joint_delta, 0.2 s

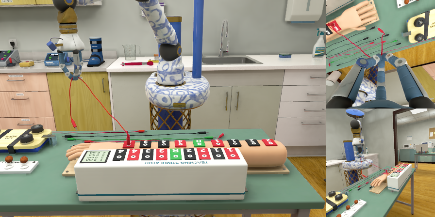R joints 31 33 -17 74 10 74 92, 457 -353 1103, 1 0 -100, -76 -65 0, 0, tips 0 -3 148, 5 5 148, -6 5 147. Torso joints 581. Base. Camera 1352 -22 1297, -94 -1 -34, -1 100 -2

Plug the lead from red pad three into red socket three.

R500500500500500500500519t500518489i477484482m521486484 B500500500
